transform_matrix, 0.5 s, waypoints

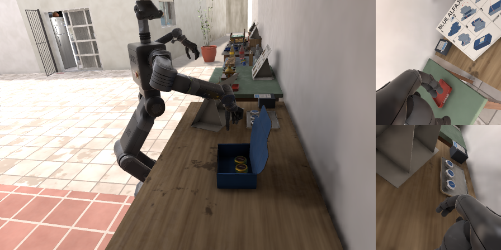R 262 -491 114, -3 -2 -100, 83 56 -4, 76, tips 15 1 124, 24 92 126, 6 92 125, -10 40 66, -22 40 59. L 425 311 342, 22 14 -96, -57 82 -1, 44, tips 15 -17 124, 23 -76 125, 6 -76 125, -10 -40 67, -21 -39 59. Base. Camera -364 -1472 664, 33 85 -42, 91 -40 -8
right matrix: -0.557 0.830 -0.033 0.262 0.831 0.557 -0.019 -0.491 0.003 -0.038 -0.999 0.114; gripper: 0.076; thumb: 0.015 0.001 0.124; index: 0.024 0.092 0.126; middle: 0.006 0.092 0.125; ring: -0.010 0.040 0.066; little: -0.022 0.040 0.059
left matrix: -0.793 -0.569 0.220 0.425 -0.550 0.822 0.145 0.311 -0.263 -0.006 -0.965 0.342; gripper: 0.044; thumb: 0.015 -0.017 0.124; index: 0.023 -0.076 0.125; middle: 0.006 -0.076 0.125; ring: -0.010 -0.040 0.067; little: -0.021 -0.039 0.059
base: 0.000 0.000 0.000

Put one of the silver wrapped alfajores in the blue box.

right matrix: -0.700 0.714 -0.015 0.429 0.714 0.700 -0.019 -0.485 -0.003 -0.024 -1.000 0.106; thumb: 0.015 0.002 0.124; index: 0.024 0.093 0.126
left matrix: -0.793 -0.569 0.219 0.426 -0.550 0.822 0.145 0.311 -0.262 -0.006 -0.965 0.341; thumb: 0.015 -0.018 0.124; ring: -0.010 -0.040 0.066
